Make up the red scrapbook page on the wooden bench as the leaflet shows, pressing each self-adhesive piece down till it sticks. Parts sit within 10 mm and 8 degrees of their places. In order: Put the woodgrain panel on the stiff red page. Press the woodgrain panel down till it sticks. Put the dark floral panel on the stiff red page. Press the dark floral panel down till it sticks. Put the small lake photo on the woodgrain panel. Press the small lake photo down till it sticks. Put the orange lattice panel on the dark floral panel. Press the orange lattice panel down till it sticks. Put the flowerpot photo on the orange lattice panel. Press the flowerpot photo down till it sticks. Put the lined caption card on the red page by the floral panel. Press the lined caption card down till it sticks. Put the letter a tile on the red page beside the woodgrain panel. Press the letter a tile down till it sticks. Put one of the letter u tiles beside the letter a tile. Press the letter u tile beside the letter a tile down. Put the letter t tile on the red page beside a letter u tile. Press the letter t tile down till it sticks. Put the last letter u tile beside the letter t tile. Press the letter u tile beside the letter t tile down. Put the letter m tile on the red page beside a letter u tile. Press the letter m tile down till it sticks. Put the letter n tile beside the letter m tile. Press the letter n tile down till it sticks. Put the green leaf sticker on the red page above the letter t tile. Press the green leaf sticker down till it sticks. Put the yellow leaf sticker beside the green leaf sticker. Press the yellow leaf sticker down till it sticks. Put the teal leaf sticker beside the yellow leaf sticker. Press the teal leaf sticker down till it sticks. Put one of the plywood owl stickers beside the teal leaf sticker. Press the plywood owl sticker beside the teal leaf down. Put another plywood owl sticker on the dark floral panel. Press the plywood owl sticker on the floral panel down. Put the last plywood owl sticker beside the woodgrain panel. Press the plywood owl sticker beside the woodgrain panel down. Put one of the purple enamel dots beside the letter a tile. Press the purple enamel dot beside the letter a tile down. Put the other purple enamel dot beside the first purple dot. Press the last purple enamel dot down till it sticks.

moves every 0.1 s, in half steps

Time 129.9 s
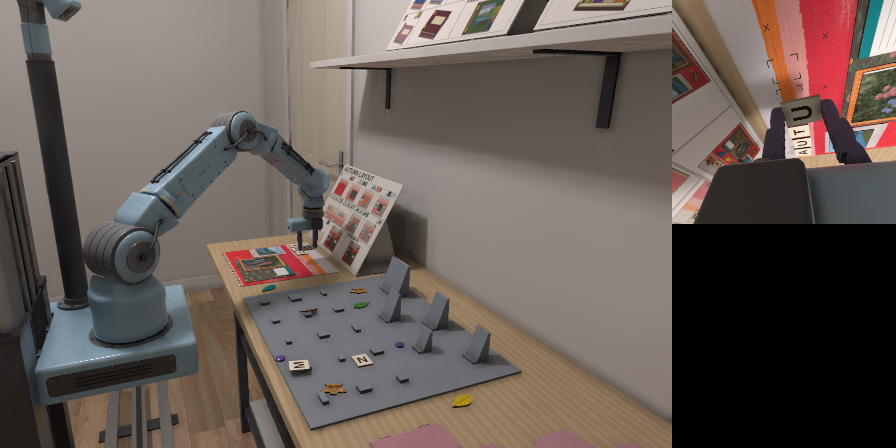C516 R483624611500600500407500463037e438529556

R486516577500498500500
R492514550
R496512530
hold
R498502504
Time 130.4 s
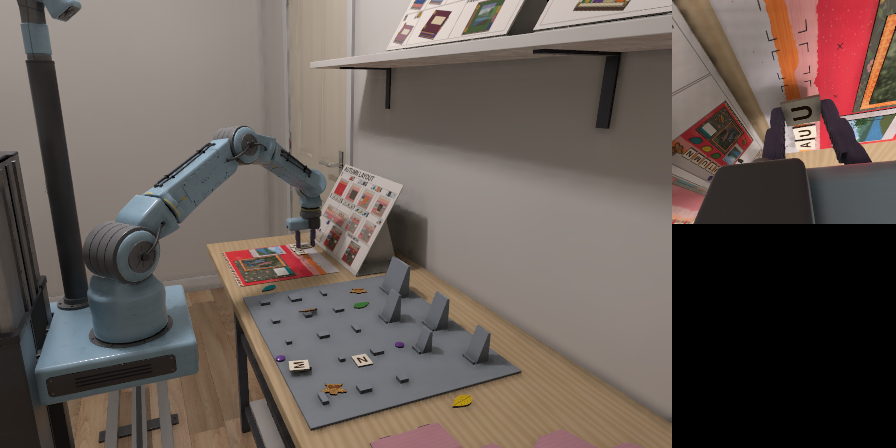C516 R482627621500600500407500462037e437539563

hold
R500500500
R500502500
R502510500502498500500
R502520500502498502500
R502530498504498504500
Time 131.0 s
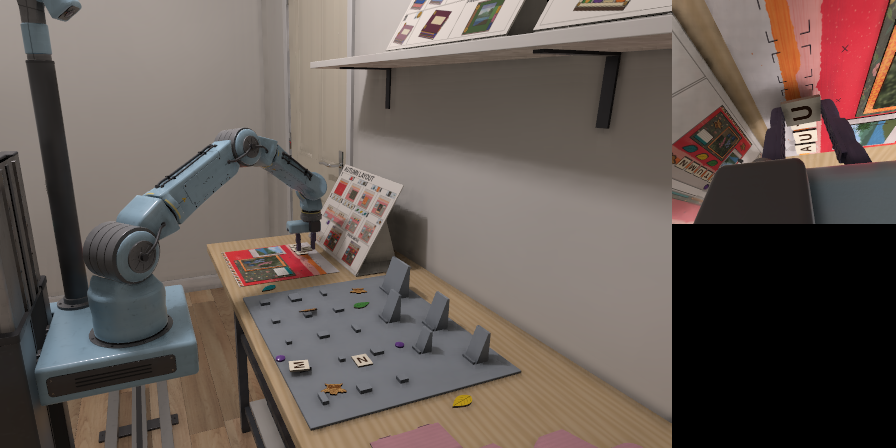C516 R482630621499600501408499461037e438540563

R502534500
R502530500502498502500
R500520500500498500510
R500508500500500500507
hold
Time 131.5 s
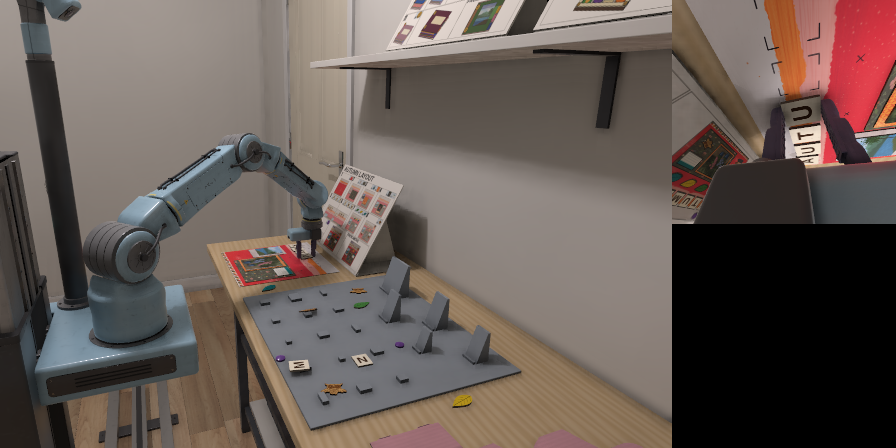C516 R482636621497600502408499460037e440543564

hold
hold
hold
hold
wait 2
R502498500
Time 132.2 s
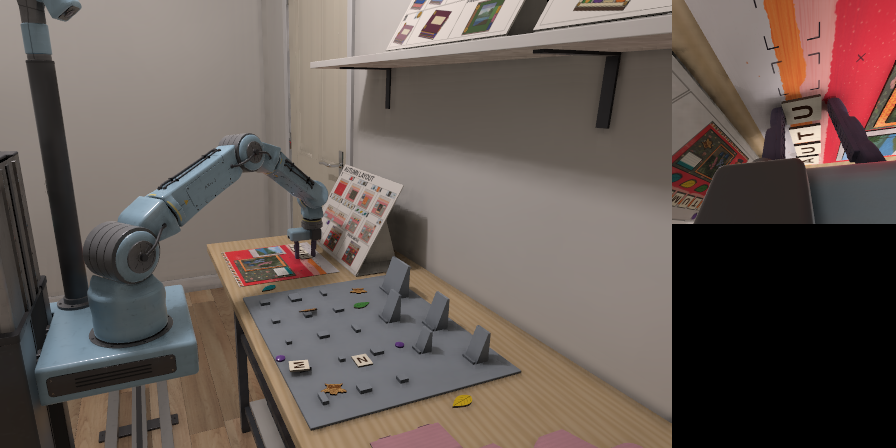C516 R482636621497600502408499461044e440543564

hold
hold
hold
R500494500
R498488500500500500460
R488488499500500500460
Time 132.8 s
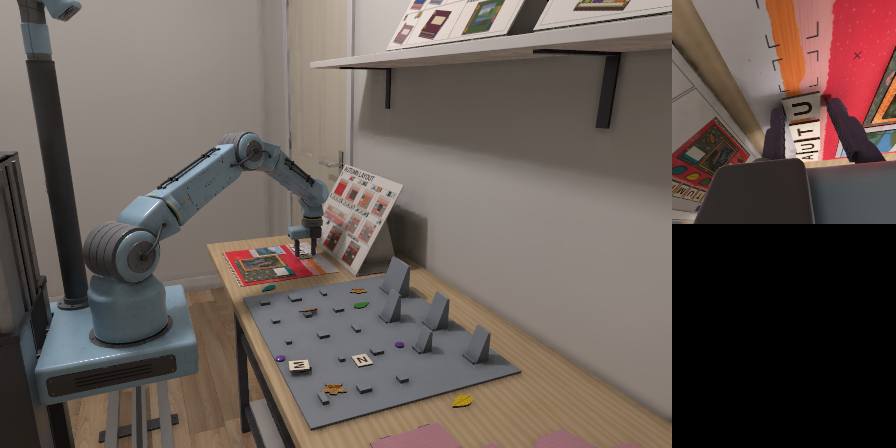C516 R482634621497600502408499461041e440543564

R478494496500500500460
R474498496500500500464
R478502496
R488508499
R496512500
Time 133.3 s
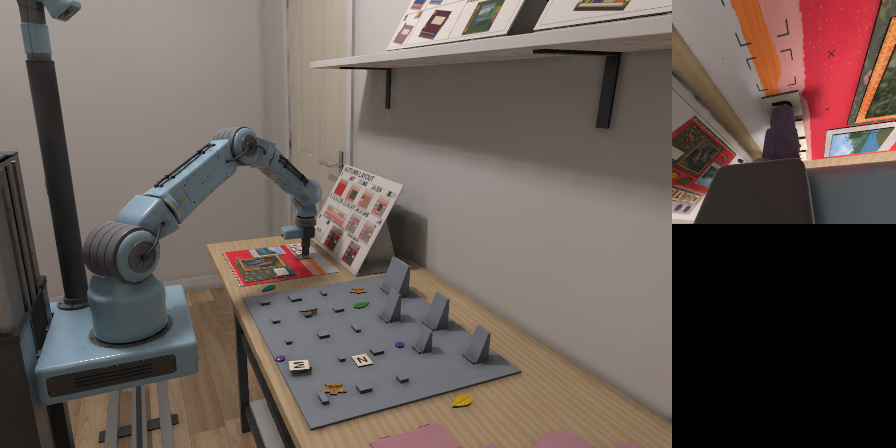C516 R477635620497600502408499461000e437539564

R500512500
R500508500
hold
hold
R500498500500500500505
R500484498500500500510
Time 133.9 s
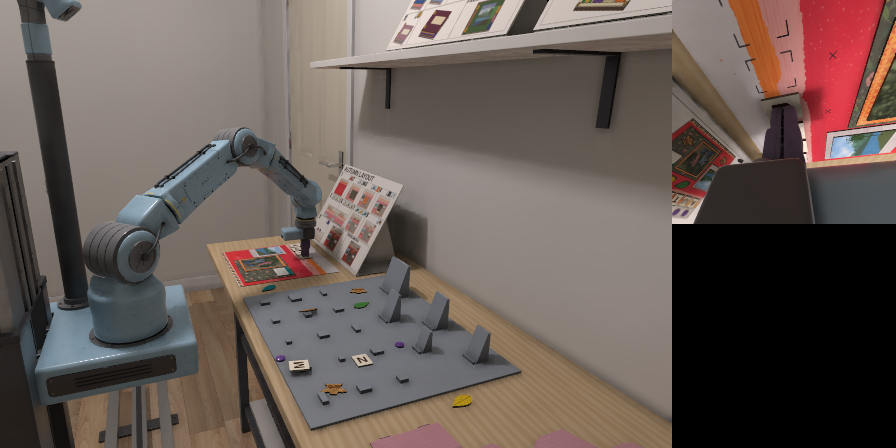C516 R477635620498600502408499461008e437540564

R501464488
R502450472
R505452440
R507460410500502500503
R509468388500504500500
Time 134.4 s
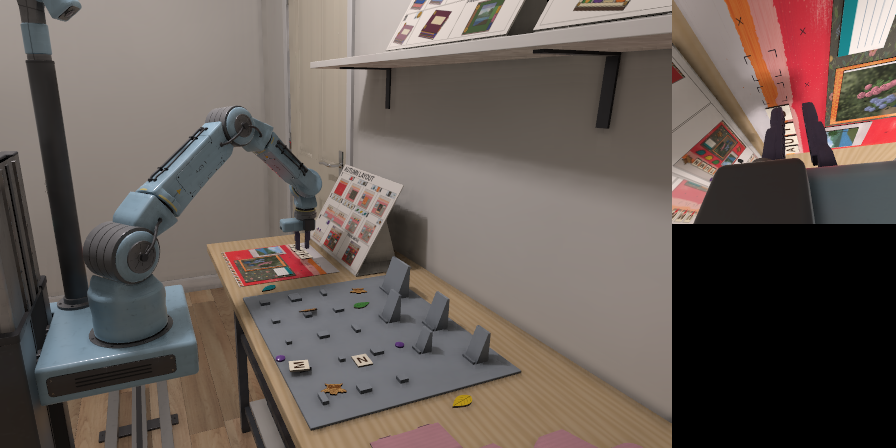C516 R478623605498600503408499461019e435526555

R507476378498506500506
R508482372e510436429
R508488372498506502508
R510492370500506502500
R508494374500506500509
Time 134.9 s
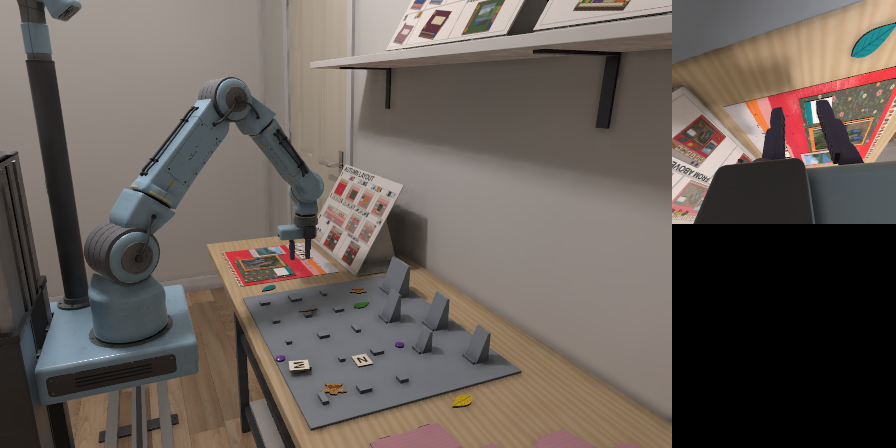C516 R481619571498600503406499466035e438509536

R510496374498506500500
R510496370498506500507
R510498372498508500500
R508500374498508500500
R508502374498506500500
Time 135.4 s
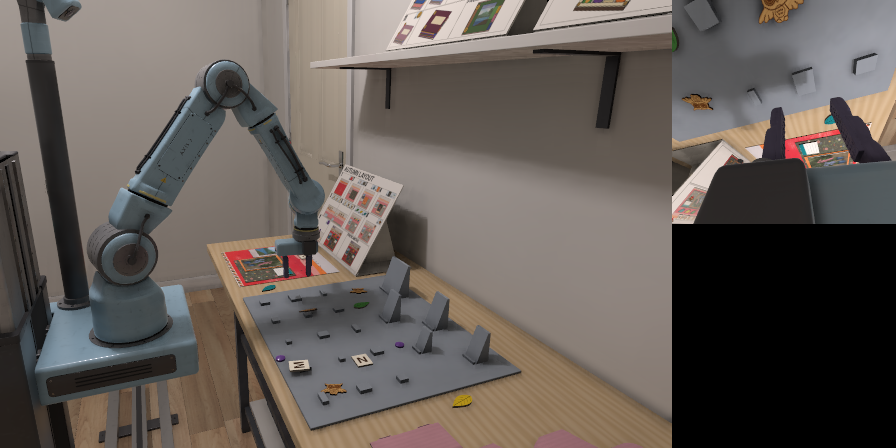C516 R484619536499600501404499472047e440501519

R510504370498506500500
R510504372500508500500
R510506374500506500503
R508506374498506500503
R508508372498506500500e520500425
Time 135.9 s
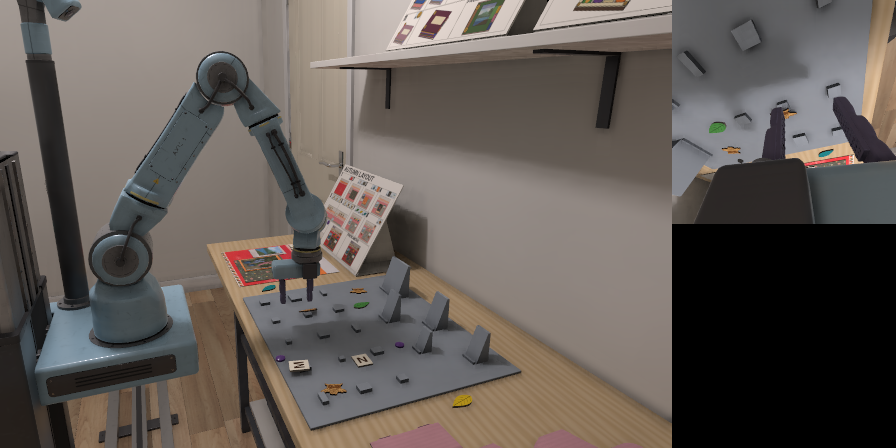C516 R486620501499600501403500478049e445498501

R510510372498506500500e522502421
R510510374500506500500
R509512378500506500500
R509514382
R508516402498504500500
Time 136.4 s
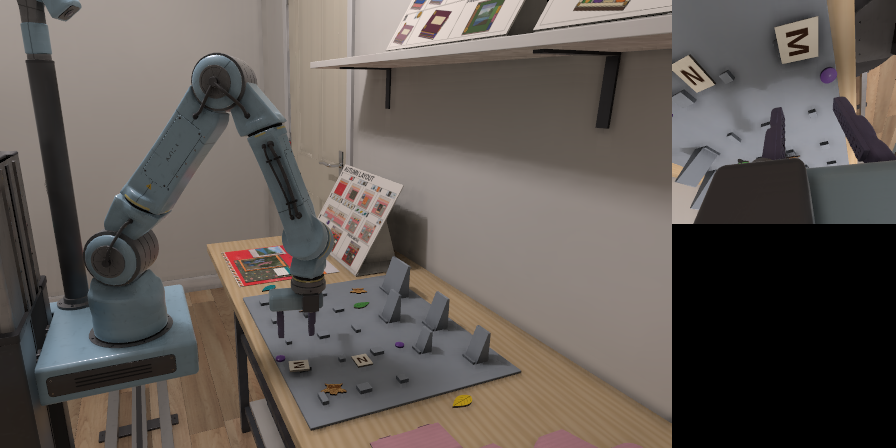C516 R489624467500600501402500482049e451500479

R506516422
R504512450
R502510470
R501508488
hold
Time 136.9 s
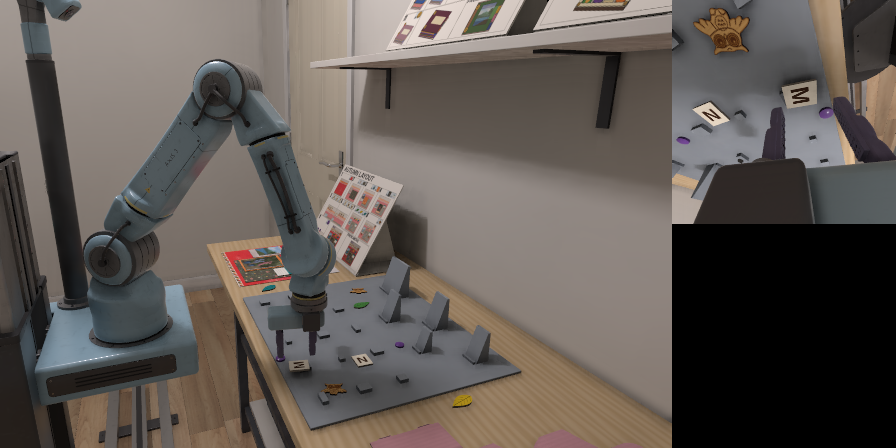C516 R490627457500600500401500483049e454503471

R500500500
hold
hold
R502506500
R504514500
R504522500
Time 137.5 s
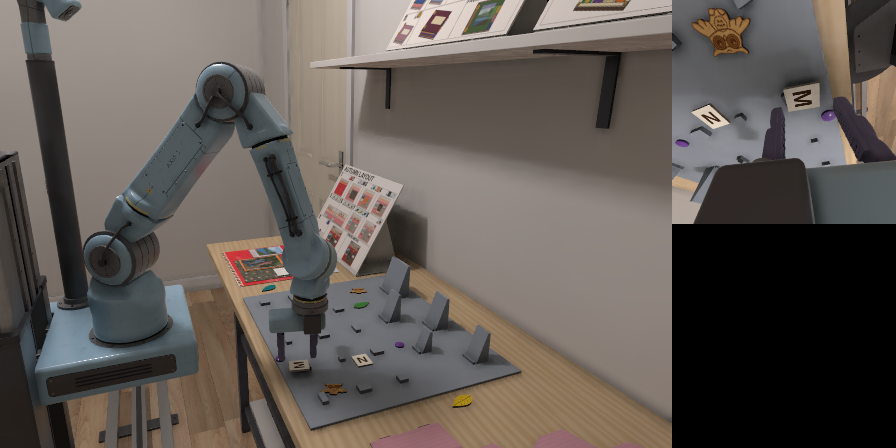C516 R490629457500600500401500483049e455504471

R502524500
R502520500
R500514500500500500478
R498506500
R496502500
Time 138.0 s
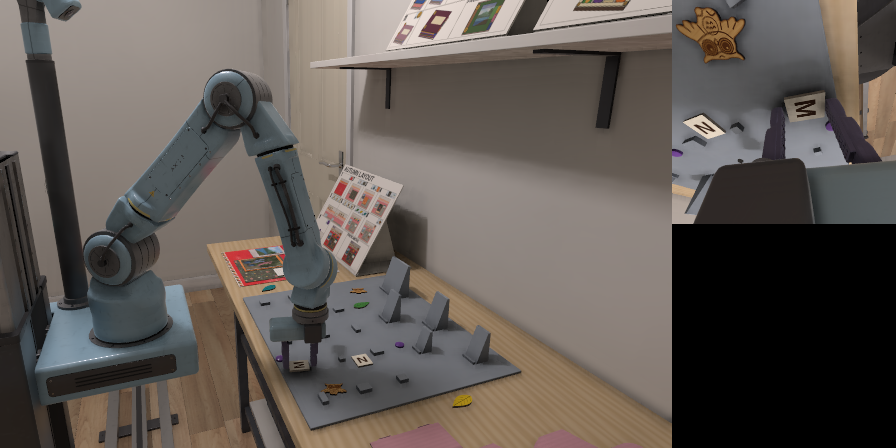C516 R490633457500600500401500483038e459507470

R496500500
R496500500
hold
hold
hold
R500490500
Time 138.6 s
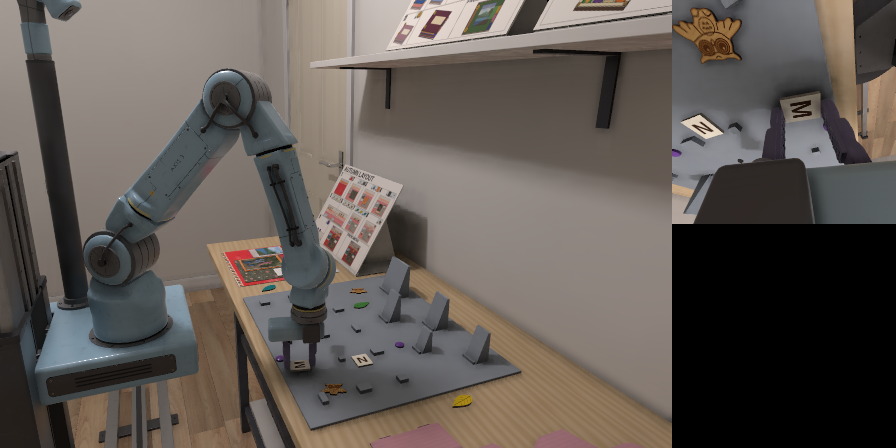C516 R490633457500600500401500483037e458507470

R500478502
R499468518
R497464536500496500500
R495466560500480500500
R494472582500462500500
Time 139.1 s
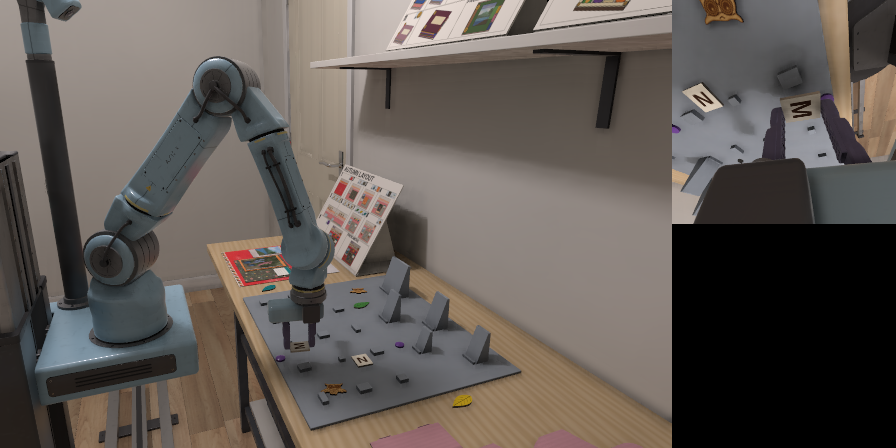C516 R489624465500600500403500477037e452501476

R492480600500446500500
R492484608500436500500
R492488608500432500500
R492492608502432500500
R494494600502432500500
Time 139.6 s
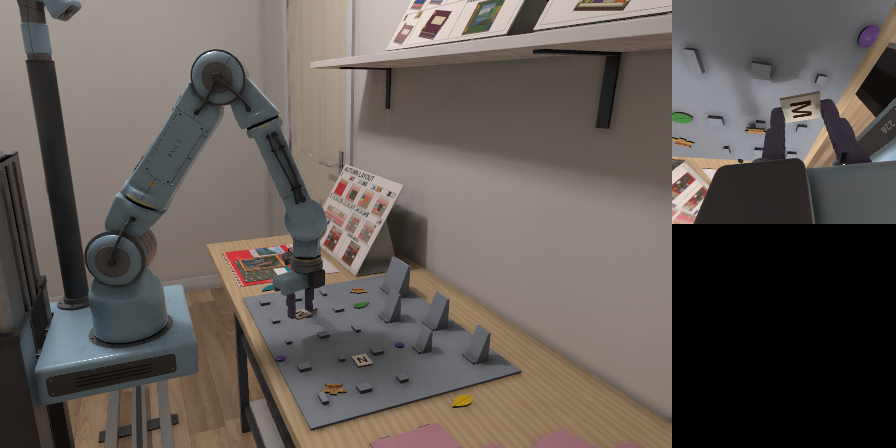C516 R487620493500600500432500427037e447498489

R494496598500430500500
R493498594500432500500e502504528
R493500592500432500500
R495500588502432500500
R493500590502430500500
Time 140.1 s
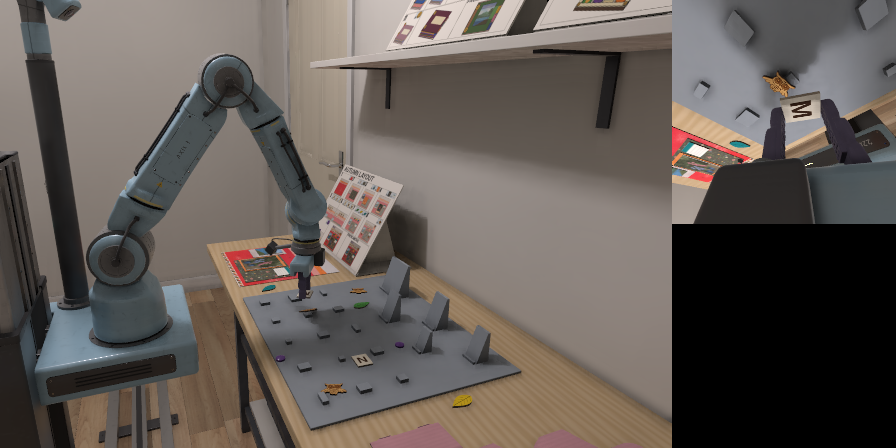C516 R485620519500600500491500400037e447499498

R495500588500430500500
R493502588500432500500
R495502588500432500500
R495502588500432500500
R493504590500432500500
